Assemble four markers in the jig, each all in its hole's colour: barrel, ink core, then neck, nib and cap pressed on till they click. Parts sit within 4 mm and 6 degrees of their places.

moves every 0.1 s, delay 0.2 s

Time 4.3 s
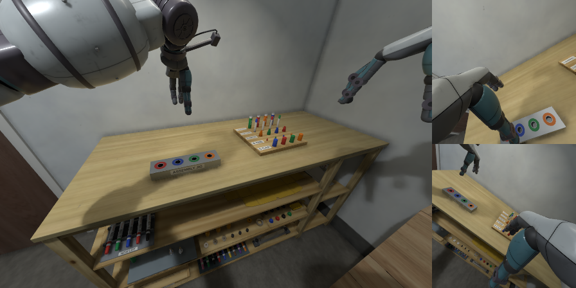C532 R594523333500600501459499591119t521486652i530630654m506630655e674545260 L470538382500600500541500409119t522514652i530370654m506370654e396516288

hold
B503498502
B512491506
B523483512
B532476516
B539472519
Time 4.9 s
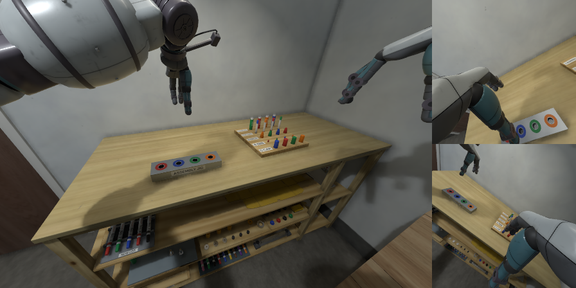C531 R594522333500600502459499591119t521486652i530630654m506630655e674545261 L470537383500600500541501409119t522514652i530370654m506370654e396517290

B541471521
B539472521
B534476518
B525482513
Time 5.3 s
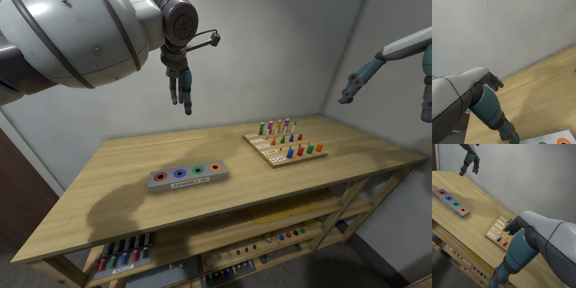C532 R594523333500600500459500591119t521486652i530630654m506630655e673545259 L470538382500600499541500409119t522514652i530370654m506370654e396516288

B514490507
hold
hold
hold
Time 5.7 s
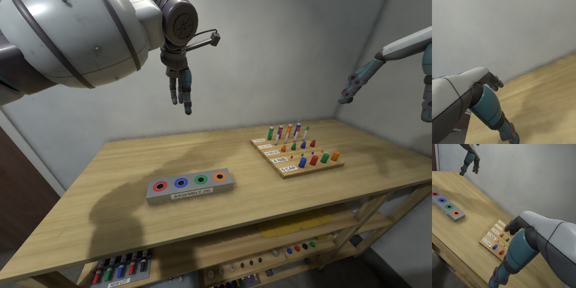C532 R594523333500600500459500591119t521486652i530630654m506630655e673545259 L470538382500600499541499409119t522514652i530370654m506370654e396516287

hold
hold
hold
hold
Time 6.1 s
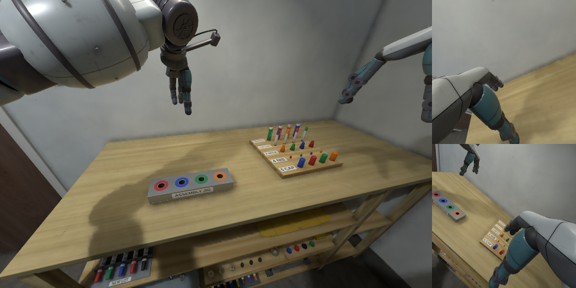C532 R594523333500600501459499591119t521486652i530630654m506630655e674545260 L470538382500600500541500409119t522514652i530370654m506370654e396516288

hold
hold
hold
Rm500499500
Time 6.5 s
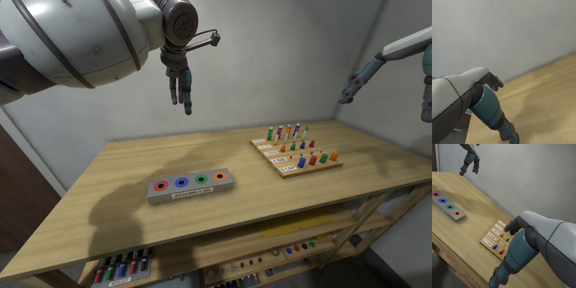C532 R594523333500600501459499591119t521486652i530630654m506630655e674545260 L470538382500600500541500409119t522514652i530370654m506370654e396516289

Ri498500500m500485501
Ri495500500m500447484
Ri493500499m502431455
Ri494500499m503449447
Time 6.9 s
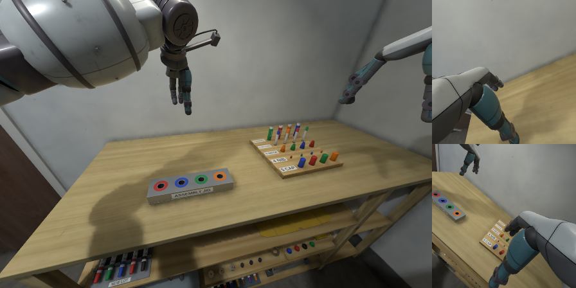C532 R594523333500600501459499591111t521486652i528629654m505606653e674545260 L470538382500600500541500409119t522514652i530370654m506370654e396516288

Rm502480462
hold
Rm500498492
Rm500499495
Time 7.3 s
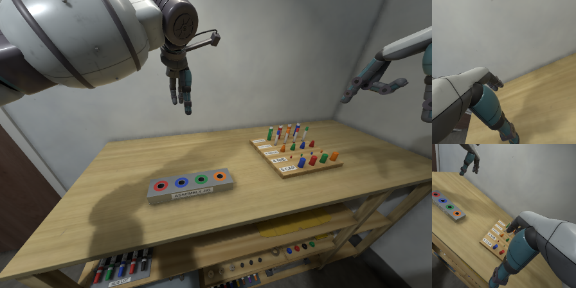C532 R594523333500600501459499591085t521486652i522629653m508555598e674545260 L470538382500600500541500409119t522514652i530370654m506370654e396516288

hold
hold
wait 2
R501502504t500502501i500491502 L500499500
R502504509t500506501i500487502 L500498500
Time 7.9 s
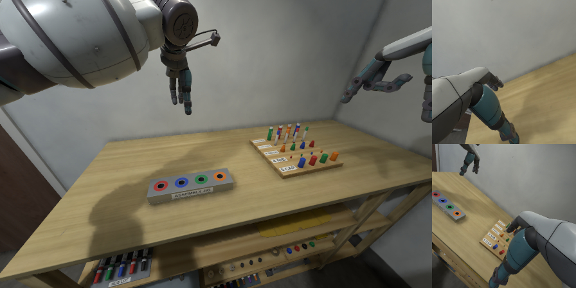C532 R594523333500600501459499591085t521486652i522629653m508554593e674545260 L470538382500600500541500409119t522514652i530370654m506370654e396516288

R504507516t500509501i500486501 L500497501
R505511524500499500500t500511501i500489500 L500496502
R506515532500497500500t500511501i500490500 L499495502
R508517538500496500500i500490497 L499493502
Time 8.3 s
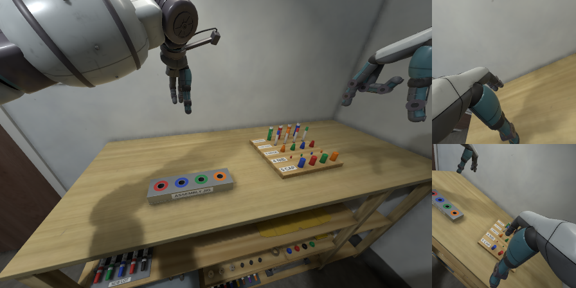C532 R596526342500600500458500591064t522498655i522611654m508554593e673545260 L470536383500600500541500409119t522514652i530370654m506370654e396516289

R509518540501496500500t500504499i501489492 L499492502
R509518541501495500500t500506499i502490486 L499490502
R509518541501493500500t500509499i503491484e497495510 L499489502
R508519541501492500500t500509498i501497492e497494511 L499489502
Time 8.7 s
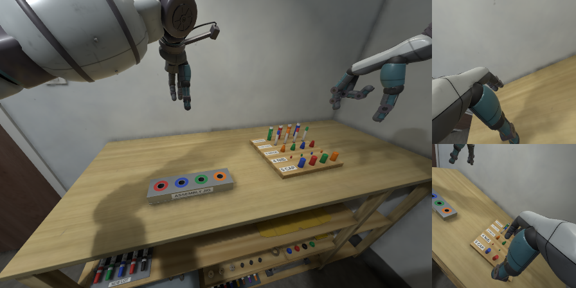C532 R599533357500600500452500588050t522505654i523597646m508554593e673544264 L470533383500600499541500409119t522514652i530370654m506370654e397514289

R509519541501492500500t500509492i500497496 L499489503
R509518541501492500500t502510484i500497498 L499488503
R508518541501491500500t502510482 L499487503
R508519541501490500500t501508492i501498499m500500499 L498486504
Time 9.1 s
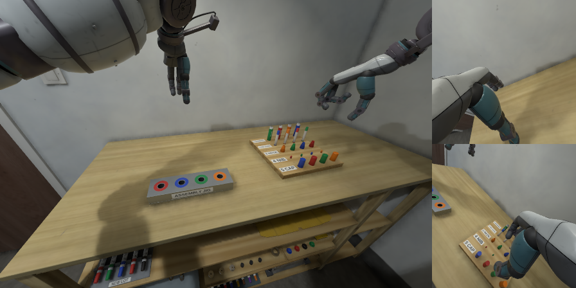C532 R603541375500600500442500581034t523518645i524591636m508554593e671542271 L469528385500600500541500409119t522514652i530370654m506370654e398512289

R509519541501490500500t500510500i502489497m500500497 L498485504
R509518541501491500500t500500498i500500501m500501500 L499485503
R509518541501491499500t500499499i499501501m500500501 L499485503e505488499
R508518541500490499500t501498497i499506502 L499485503
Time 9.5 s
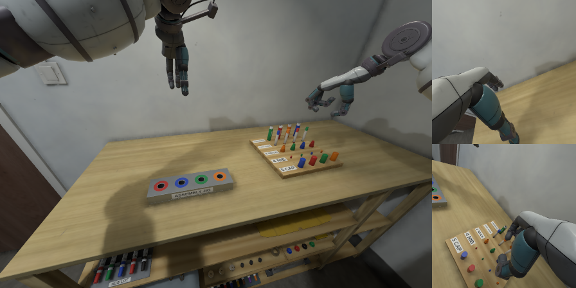C532 R607549393499600500430500572020t524528636i526584634m508554592e667541281 L468522386500600500542500409119t522514652i530370654m506370654e401508289

R508518541500491500500t500500498 L498484504
R508518541501492500500i500502500 L498485504
R509519541501492500500 L498486504
R509518541501493499500 L498486503
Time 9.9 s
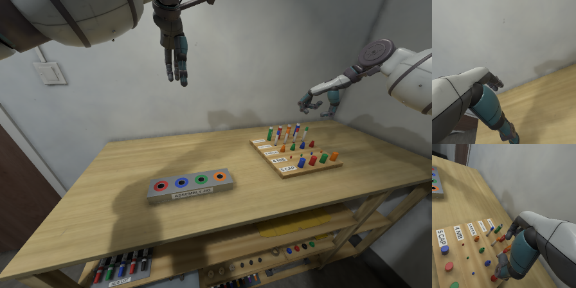C532 R611558413499600499420500560025t524526633i525590635m508554593e660539295 L468514388500600499541500409119t522514652i530370654m506370654e403504289

R509518541501494499500 L498485503
R508518541501495499500 L499485503
R508519540501496499500 L499486503
R508519539501497499500 L499488503
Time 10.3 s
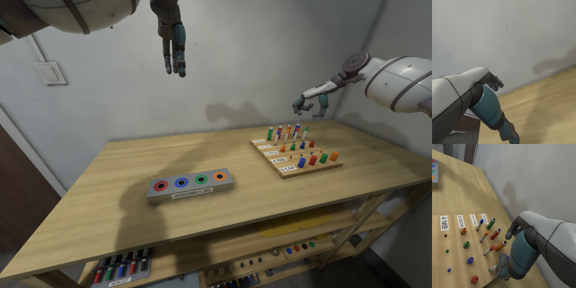C532 R615566431499600500415500553025t524526633i525590635m508554593e649537310 L467508389500600499541500409119t522514652i530370654m506370654e406501289

R506519533 L498488503
R504519525500499499500 L499488502
R503517514e484507514 L499489502
R502513505 L500490502
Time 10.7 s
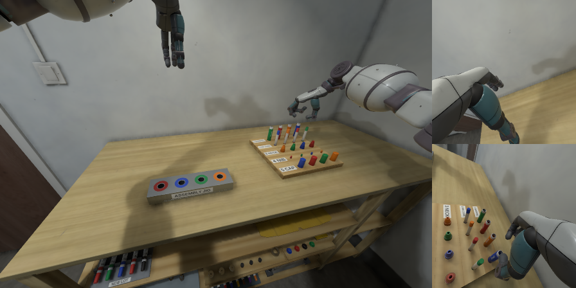C532 R618574443499600499413500550025t524526633i525590635m508554593e636536324 L467503390500600499542500409119t522514652i530370654m506370654e408498289

R502509500 L500491502e504492498
R500504500 L500492501
L499494500
R499500500 L498495501
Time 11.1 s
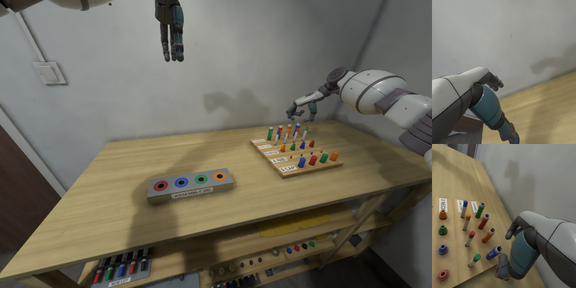C532 R618578444500600500413500550025t524526633i525590635m508554593e634538325 L466499391500600499541500409119t522514652i530370654m506370654e410495289

hold
L500498501
hold
hold
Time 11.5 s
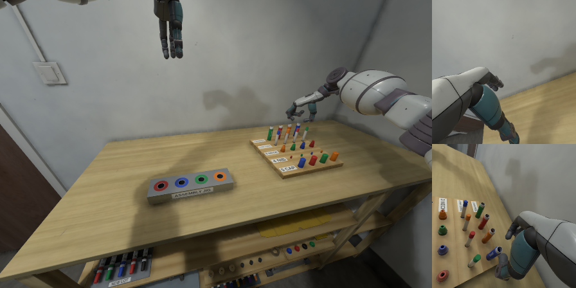C532 R618578444500600500414500550025t524526633i525590635m508554593e634538325 L466498392500600499542500409119t522514652i530370654m506370654e411494289

hold
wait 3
R500503499t500503500i500496500
R499506498t500505500i500495500
R500510497i500495500
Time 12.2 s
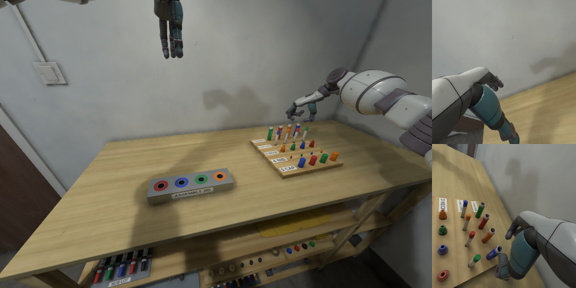C532 R618578444500600500413500550024t524527633i525589635m508554593e635538325 L466498392500600500541500409119t522514652i530370654m506370654e411494289

R500512497t500503500i501495500e506500494
R500514497t500502500i501495500e506500494
R500513498t500502500i501495500e504502496
R500511499t500502500i500495500e502502499
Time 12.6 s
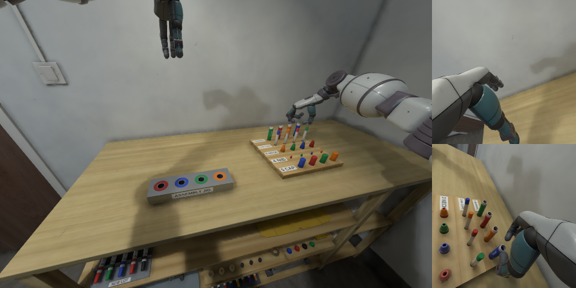C532 R618583443500600500413500550016t524532633i526582635m508554593e637539323 L466498392500600500541500409119t522514652i530370654m506370654e411494289

R499508500t500503500i500495500e501499499
R500504500t500503500i500495500e501497498
R500502500t500504500i501495500
Rt500504500i501495500
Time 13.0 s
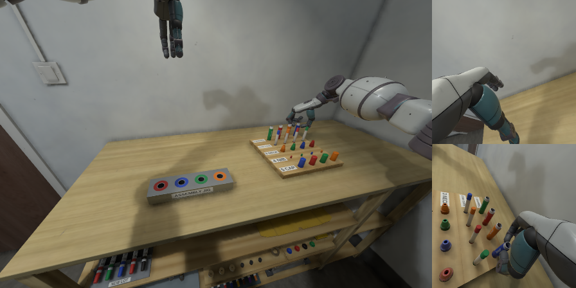C532 R618587442500600500414500550010t524535633i526576635m508554593e638539322 L466498392500600500541500409119t522514652i530370654m506370654e411494289

Rt500499500i500499500
Rt500501499i500498499m500500498
Rt500502498i500497498m500499496
hold
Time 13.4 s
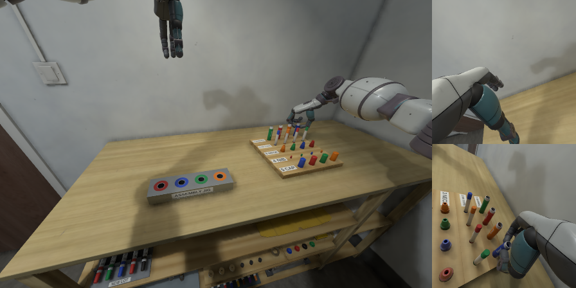C532 R618587442500600500414500550008t524536634i527574636m508554593e638538322 L466498392500600500541500409119t522514652i530370654m506370654e411494289

Rt501504499i501496498m501500496
Rm501500496
Rm500500496
R500499500m500500496
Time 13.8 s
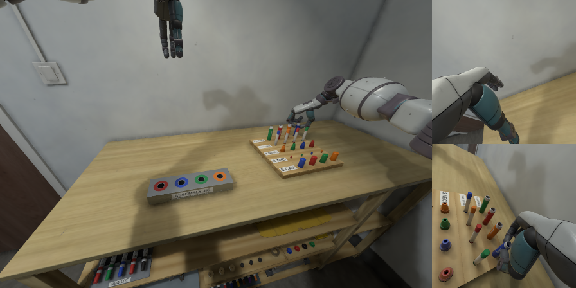C532 R618587442500600500414500550006t524537633i527573635m509554588e638538322 L466498392500600500541500409119t522514652i530370654m506370654e411494289

R500494500
R500487500i500496499m500501497
R499475499
R497464498
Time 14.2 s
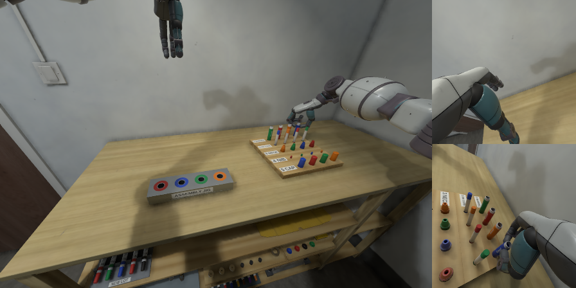C532 R618585442500600500413500550006t524537633i527573635m509554583e637538322 L466498392500600500541500409119t522514652i530370654m506370654e411494289

R491455495
R484453491
R476456485
R469462481
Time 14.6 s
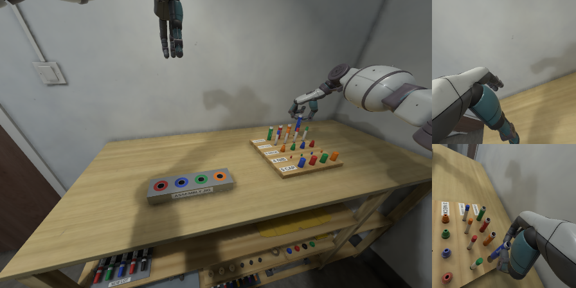C532 R614566440500600500414500550007t524537633i527573636m509555582e638532321 L466498392500600500541500409119t522514652i530370654m506370654e411494289

R463471477
R459479475
R457486473
R456491472e511506489
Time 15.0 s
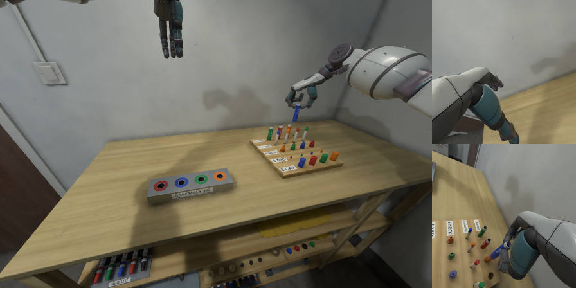C532 R598553431501600500414501550007t524537633i527573636m509555582e643529316 L466498392500600499541500409119t522514652i530370654m506370654e411494289

R455496472
R454500472
R454503472
R454504471
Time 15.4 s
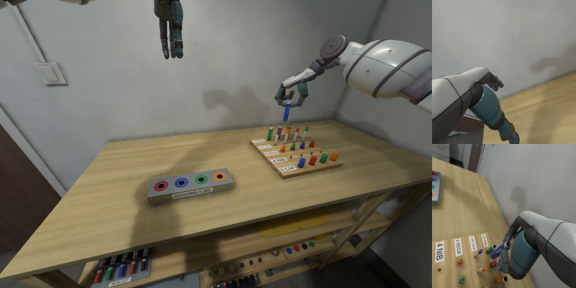C532 R579551419501600500414501550007t524537633i527573636m509555582e647531312 L466498392500600499541500409119t522514652i530370654m506370654e411495289

R455505471
R455507472e500504501
R455507472
R455507472
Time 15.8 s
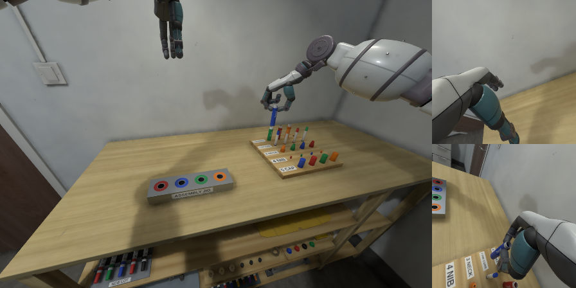C532 R562552408501600500414501550007t524537633i527573636m509555582e648531311 L466498392500600499542500409119t522514652i530370654m506370654e411495289

R454505472
R454506472
R455507472
R455507472e490499511
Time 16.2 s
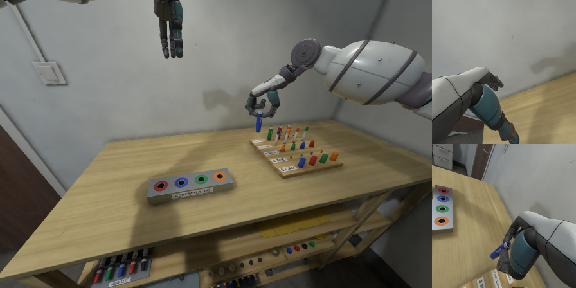C532 R542555396501600500414501550007t524537633i527573636m509555582e646530313 L466498392500600499541500409119t522514652i530370654m506370654e411494289

R455506472
R455506472
R455505472
R455506471e481495517
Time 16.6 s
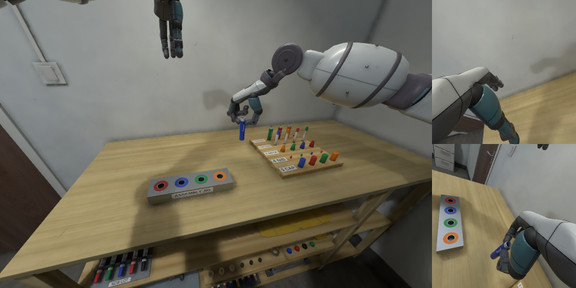C532 R522558384501600500414501550006t524537633i527573636m509555582e641528318 L466498392500600499541500409119t522514652i530370654m506370654e411494289

R455507472
R455507472
R455506472
R455506472e471492520
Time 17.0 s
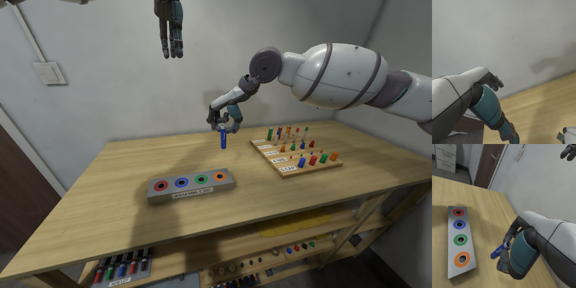C532 R500561370501600500414501550006t524537633i527573636m509555582e631524326 L466498392500600500542500409119t522514652i530370654m506370654e411494289

R455506472e468494521
R456507472
R458508474
R463511477e468494516
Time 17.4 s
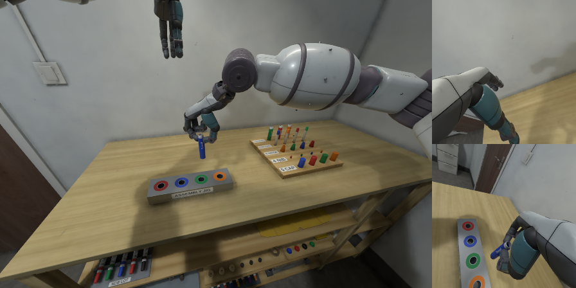C532 R480564358501600500414501550006t524537633i527573636m509555582e617520335 L466498392500600500541500409119t522514652i530370654m506370654e411494289

R475513484e479500511
R488515492e490504506
R496512497e496505503
R500508499
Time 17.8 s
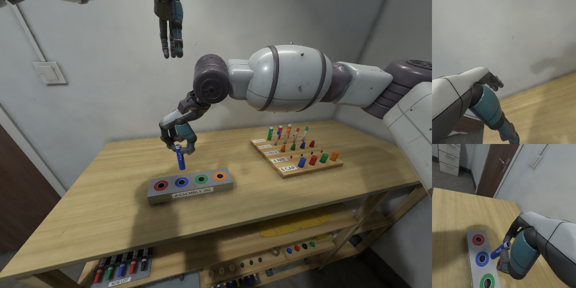C532 R469568351501600500414501550007t524537633i527573636m509555582e608518340 L466498392500600499542500409119t522514652i530370654m506370654e411494289

hold
hold
hold
hold
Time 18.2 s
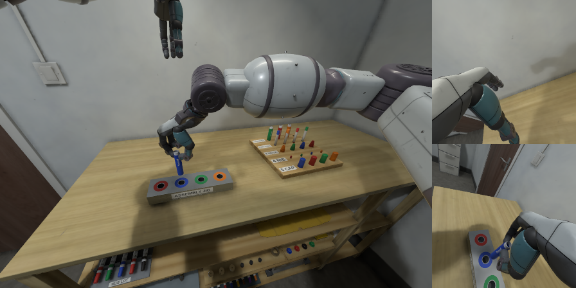C532 R469571350500600500414500550007t524537633i527573636m509555582e607520340 L466498392500600500541500409119t522514652i530370654m506370654e411494289

hold
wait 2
R500503497
R501505494
R502508491
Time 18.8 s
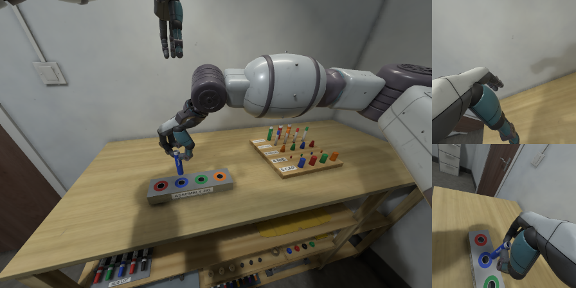C532 R469572350500600500414500550007t524537633i527573636m509555582e607520340 L466498392500600500541500409119t522514652i530370654m506370654e411494289

R502509491
R502510493
R501509496
R500509498
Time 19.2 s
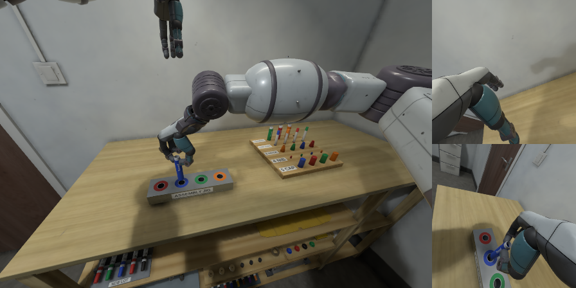C532 R469576347500600500414500550007t524537633i527573636m509555582e608521340 L466498392500600500541500409119t522514652i530370654m506370654e411494289

R500508499
R500509500
R501510500
R501512500e502508501
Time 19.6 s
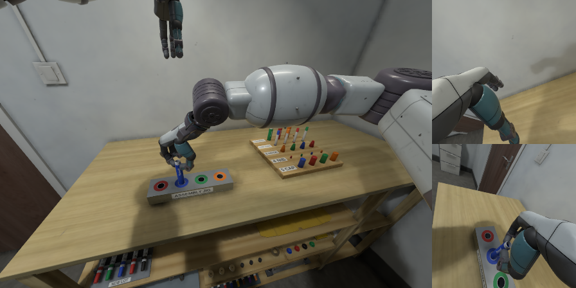C532 R470579346500600500414500550007t524537633i527573636m509555582e608522340 L466498392500600500541500409119t522514652i530370654m506370654e411494289

R501512500e501508501
R500511500e501506501
R500508500e500505501
R500504500
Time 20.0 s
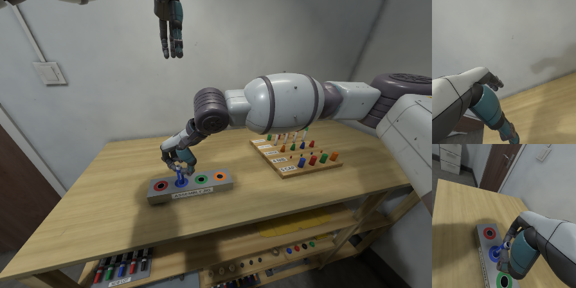C532 R470583346500600500414500550007t524537633i527573636m509555582e608524341 L466497392500600500541500409119t522514652i530370654m506370654e411494289

hold
hold
hold
R500501500t500502499i501497498m500501499
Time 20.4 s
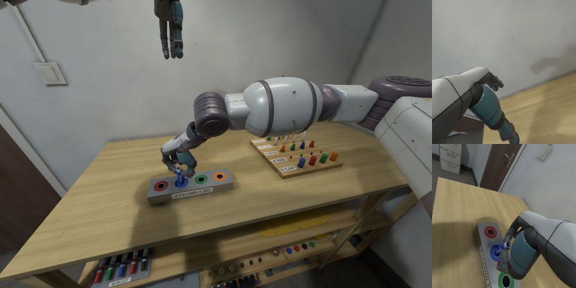C532 R470585346500600500414500550007t524537633i527573636m509555582e608526341 L466498392500600500541500409119t522514652i530370654m506370654e411494289

R500502500t500501500i500499500m500500499
Rt500499500i500501500m500499500
Rm500499501
Rt500499500i500501500
R500499500t500499500i500501500
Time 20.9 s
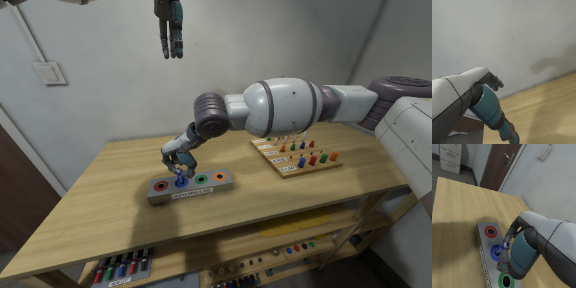C532 R470586346500600500414500550008t524536633i527574636m509554581e608526341 L466498392500600500541500409119t522514652i530370654m506370654e411494289

R500494500t500497500i499503500
R501487500t500494499i499508499m500500503
R502476501t500491501i499511499m500500507
R504468503t500491501i499512499m500500508e506487495
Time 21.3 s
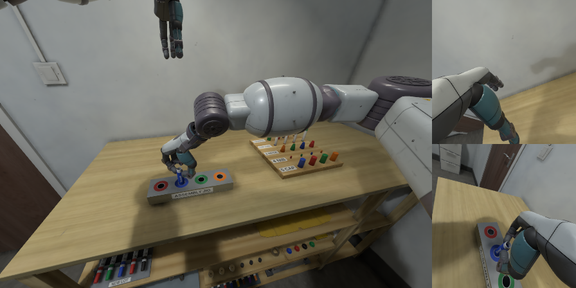C532 R470584346500600500414500550012t524533633i526577636m509554582e608524341 L466498392500600500541500409119t522514652i530370654m506370654e411494289

R515470511t500495500i499507500m500500506e516494491
R528479520500499500500t500500499m500500504e526502486
R538489527e533507482
R543498530t500502500e537510479
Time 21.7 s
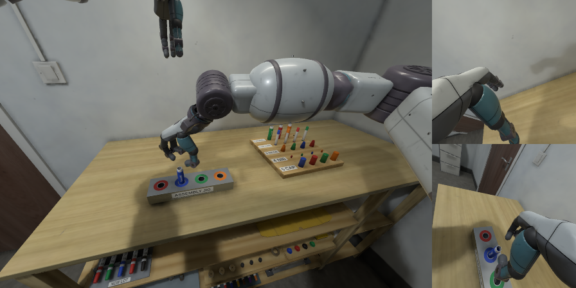C532 R475572349500600500413500550027t524524633i525589635m509554591e615521337 L466498392500600500542500409119t522514652i530370654m506370654e411494289

R544500532500499500500m500501501e535510478
R544501531500498500500e533513478
R544500532e529512479
R545501532499499499500e527512480
